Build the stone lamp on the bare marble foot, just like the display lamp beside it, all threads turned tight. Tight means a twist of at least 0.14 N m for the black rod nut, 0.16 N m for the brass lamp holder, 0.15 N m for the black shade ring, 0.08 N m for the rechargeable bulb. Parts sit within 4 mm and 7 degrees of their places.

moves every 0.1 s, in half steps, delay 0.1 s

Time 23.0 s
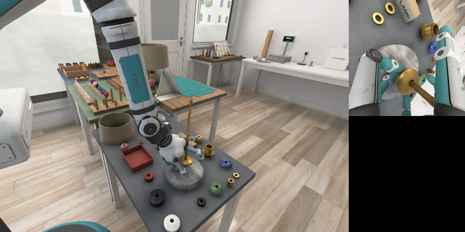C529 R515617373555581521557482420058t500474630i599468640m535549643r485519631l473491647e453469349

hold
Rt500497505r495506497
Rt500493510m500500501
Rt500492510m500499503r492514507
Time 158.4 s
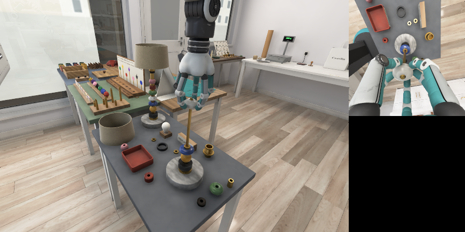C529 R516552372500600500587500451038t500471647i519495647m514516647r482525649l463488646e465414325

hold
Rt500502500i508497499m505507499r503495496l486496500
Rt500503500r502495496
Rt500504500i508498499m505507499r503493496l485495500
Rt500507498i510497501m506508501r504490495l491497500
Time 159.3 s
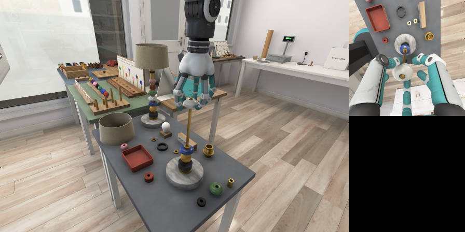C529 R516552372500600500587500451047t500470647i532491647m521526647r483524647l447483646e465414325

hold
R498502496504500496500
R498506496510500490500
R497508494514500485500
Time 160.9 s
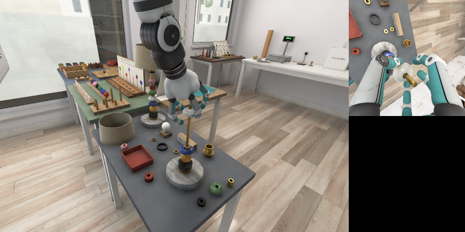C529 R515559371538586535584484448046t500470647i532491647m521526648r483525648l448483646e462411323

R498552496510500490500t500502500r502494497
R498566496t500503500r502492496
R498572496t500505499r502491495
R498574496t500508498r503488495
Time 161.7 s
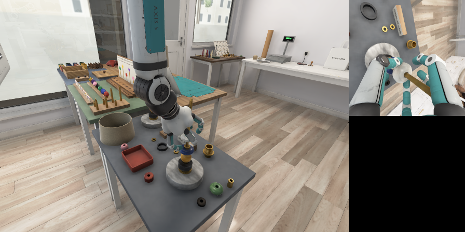C529 R515585371544580541582481447046t500470648i532491647m521526648r482524647l448483646e476434335

R498520496t500502498r504496499
R499510499t500503498r506493499
Rt500505497r508491498
R500498497t500507497r507488497
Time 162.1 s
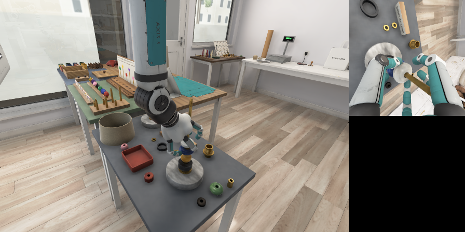C529 R515590371544580541582481447046t500470647i532491647m521526648r484525648l448483646e478439337

R500498497t500509497r506485494
Rt500496498r497500498
Rt500485498r493505499
Rt500486497r494506499
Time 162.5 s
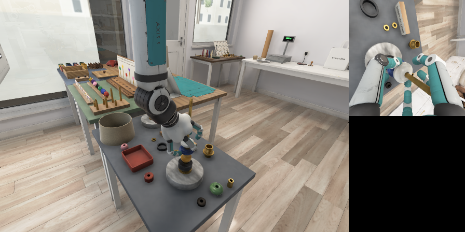C529 R515590371544580541583481447047t500469646i532491647m521526648r485525648l448483646e478439337

Rt500487500r494509500
Rt500499502m500501499r495507500
Rt500503502i501499500m499501499r497503500l499500500
Rt500505501m499502499
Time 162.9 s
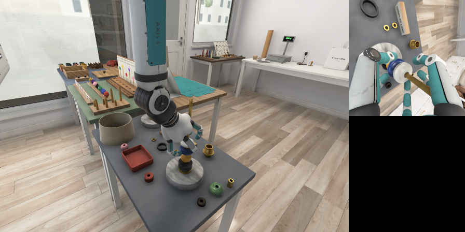C529 R515590371544580541583481447064t500454645i532491647m521526648r478533648l448483646e478439337

Rr500499499
Rr500499499
hold
hold
R487482485t500501501
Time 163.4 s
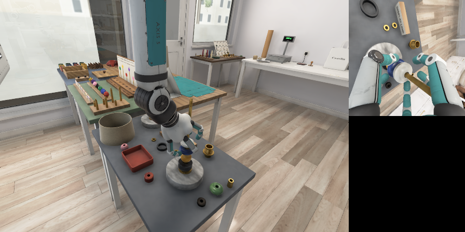C529 R515590371544580541583481447061t500459646i532490647m520528647r477533647l448483646e478439337

R472464471
R459450459
R455444455
R460452460
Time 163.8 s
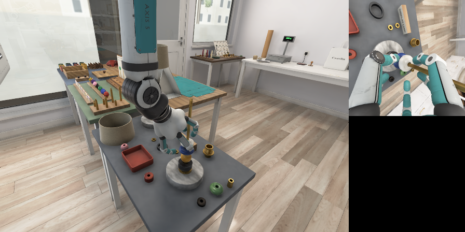C529 R508582365544580541583481447061t500459647i532490647m520528647r476533647l448483646e476432335

R474468473
R488484486
hold
hold
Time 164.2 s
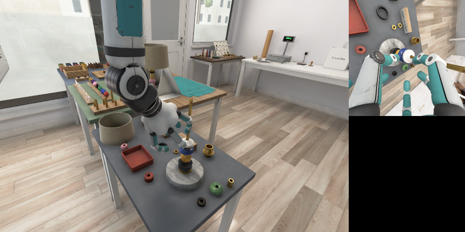C529 R503576360544580541583481447061t500460647i532490647m520528647r476533647l448483646e472425331

hold
R479506508496490502500t500498498i534489504m505506498r499501498l474491501
R458518521490480502500t500502494i580474482m503503494r501499494l439480483
R443530540483470503500t500506490m500500490r503496490
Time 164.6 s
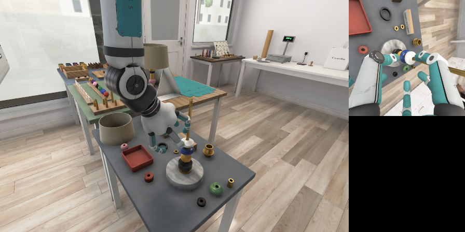C529 R499578362541582541586480454063t500459645i567479651m523531644r477532644l420474647e470425334

R434538556479460505500t500509488m496495488r505493488
R433544572475454507500t500510492m495493492r505492492
R441550581472452507500t500508496i505498496m494492496r506492496
R454552588472452507500m498497499r502497499
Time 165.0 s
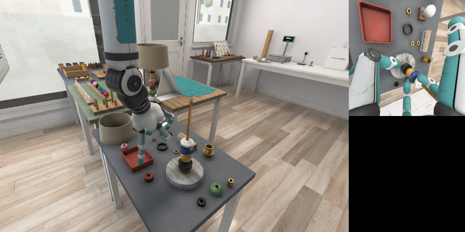C529 R485589378525590535597478488042t500471633i612464629m517524633r483524633l389464631e462431345

R467552595472454507500t500503499m498497499r502497499
R479552598472456507500t500503500m498497500r502497500
R487552600475458507500t500495502i499500501m498497499r502497499
R491552598475462507500t500505495i497501503m493491495r507491495l501500501
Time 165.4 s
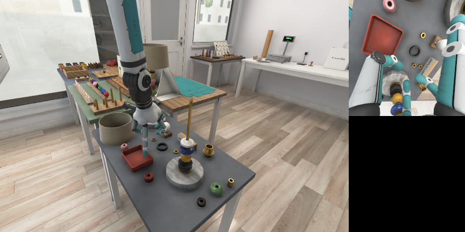C529 R479601399511597521595484525034t500474633i613463629m515520633r485520632l389464631e457444356

R489550597475464507500t500502499i500500499m499500500r501500500l499499499
R489546591479466508500t500508496i499500501m498497498r502498498l501500500
R492542582482470508500t500500502i502499498m502503502r498503502l498500498
R492532564486476506500r498502502
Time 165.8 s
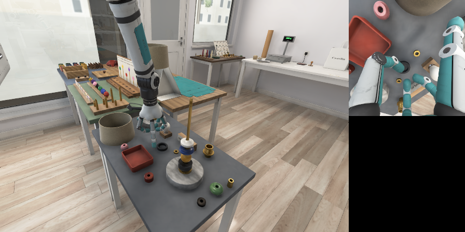C529 R477611417503600507587494548026t500478630i610464632m512517631r488517630l390464631e455458363

R496520545490484505500i502500498
R498510526496490502500i501500499m501501501
hold
hold
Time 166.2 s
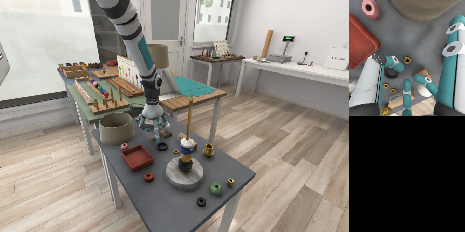C529 R476616425500600500581500558030t500476632i613463629m513519632r486519633l387464629e453473366

hold
hold
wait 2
R500496500
hold
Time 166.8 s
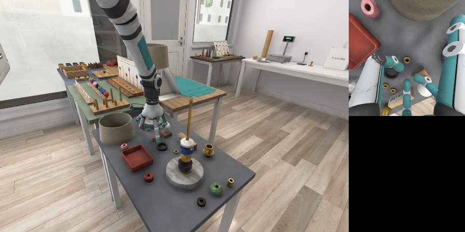C529 R476616425500600500582500558031t500476633i613463629m514519632r486519633l387464629e453473366

hold
R501520499
R501544499
R501558499
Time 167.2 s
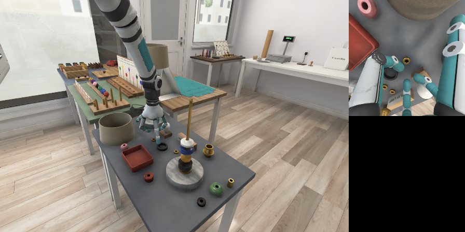C529 R476619426500600500582500558031t500476633i613463629m514519632r486519633l387464629e453475366

R501558499
R500546497
R500530497
R499520499
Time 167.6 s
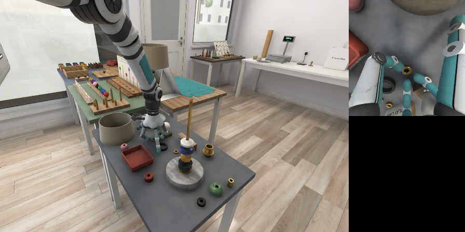C529 R476630426500600500582500558031t500476633i613463629m514519632r486519633l387464629e453487365

R499518499
R500510497
R500502497
hold
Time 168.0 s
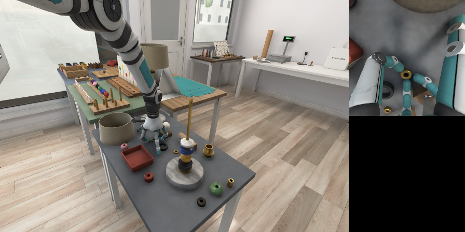C529 R476633426500600500582500558030t500477632i613463629m513518632r486519632l387464629e452492365

hold
Rt500503501m498498501r502498501
Rt500506501m497497501r503497501
Rt500504501m497497501
Rt500504500m497496500r503496500
Rt500499500m497496500r501500500
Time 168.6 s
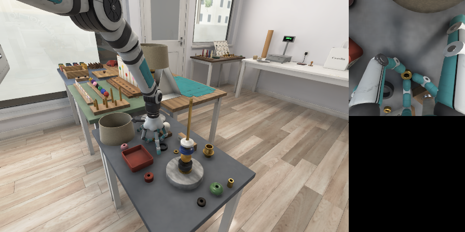C529 R477633426500600500582499558022t500481632i613463629m511516633r488516632l387464629e452492365

Rt500501499i499500500m499499499r501499499l501500500
Rt500506496i496501504m498497496r503496496l505501504
Rt500510494i494502505m496494495r505493495l506502505
Rt500509494i494502505m496494495r505493495l506502505
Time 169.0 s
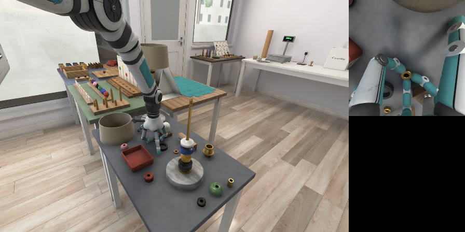C529 R477633426500600500582499558019t500482631i612464630m510514632r489515632l389464630e452492365

Ri493503506r505492495l506502505
Ri493502506l506502505
Ri493502506l506502505
Rt500508494m495494496
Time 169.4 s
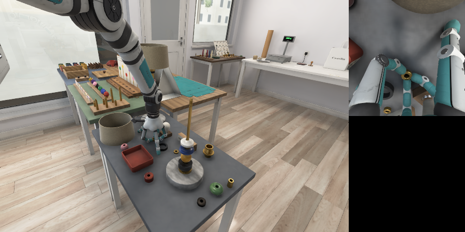C529 R476633426500600500582500558018t500483631i607465634m510513631r490515631l392465633e453492365

R500494494
R500480494
R500456492499502499500i495502504r504492495l506502505
R495430485499504499500l507502504
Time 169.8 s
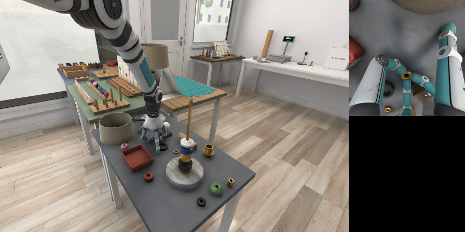C529 R476631426500600500582500558018t500483631i601467639m510513631r490515631l396467637e453486365

R490412466500508500500l507502504
R482408443500512500500l507502504
R483404430500516500500l507502504
R489400427500520500500
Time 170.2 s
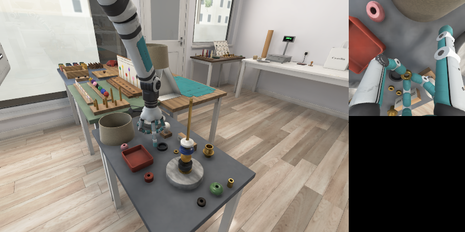C529 R474612417500600500586500552018t500483631i600468640m509513631r490514631l404469642e453460364

R499398428499526501500l506502503
R513398430499530501500
R527398433497534500500
R537400436497536500500
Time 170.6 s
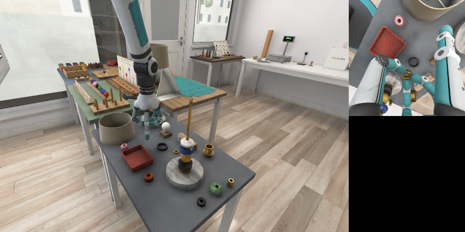C529 R474593404500600501593500536018t500483631i600468640m509513631r490514631l410471645e453441357

R542400438499538501500
R543398439499538501500
R546400439500540500500
R553404440499542499500
